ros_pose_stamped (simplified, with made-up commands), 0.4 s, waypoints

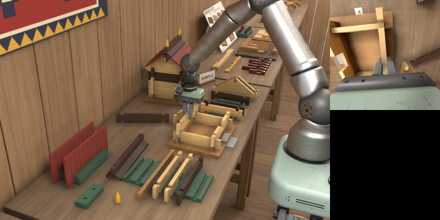R 509 -141 85, 0 0 -100, 100 -1 0, 11. Base. Camera 78 1155 787, 34 -83 -45, -92 -38 1
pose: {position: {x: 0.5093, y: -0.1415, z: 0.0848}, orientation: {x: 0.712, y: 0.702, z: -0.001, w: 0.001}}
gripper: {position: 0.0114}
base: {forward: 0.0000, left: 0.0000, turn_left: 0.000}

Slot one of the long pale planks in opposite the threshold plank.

pose: {position: {x: 0.5098, y: -0.1410, z: 0.0693}, orientation: {x: 0.712, y: 0.703, z: -0.001, w: 0.002}}
gripper: {position: 0.0004}
